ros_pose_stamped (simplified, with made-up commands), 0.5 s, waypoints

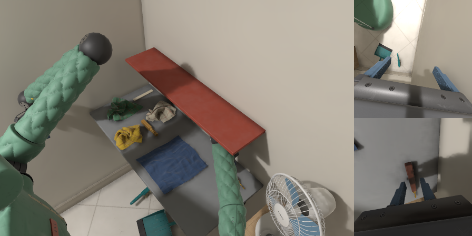R 919 -104 31, 15 -37 -92, 99 1 16, 37. L 253 607 100, 0 0 -100, 0 100 0, 110. Base. Camera 285 -556 1164, 39 57 -72, 82 -57 0
right_pose: {position: {x: 0.9186, y: -0.1044, z: 0.0310}, orientation: {x: 0.699, y: 0.685, z: -0.077, w: 0.189}}
right_gripper: {position: 0.0370}
left_pose: {position: {x: 0.2534, y: 0.6068, z: 0.1002}, orientation: {x: 0.000, y: -1.000, z: 0.001, w: 0.001}}
left_gripper: {position: 0.1100}
base: {forward: 0.0000, left: 0.0000, turn_left: 0.000}

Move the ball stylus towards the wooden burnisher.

right_pose: {position: {x: 0.9230, y: -0.1051, z: 0.0294}, orientation: {x: 0.701, y: 0.683, z: -0.091, w: 0.182}}
left_pose: {position: {x: 0.2531, y: 0.6063, z: 0.1006}, orientation: {x: 0.000, y: -1.000, z: 0.000, w: 0.001}}
base: {forward: -0.0001, left: 0.0000, turn_left: 0.000}
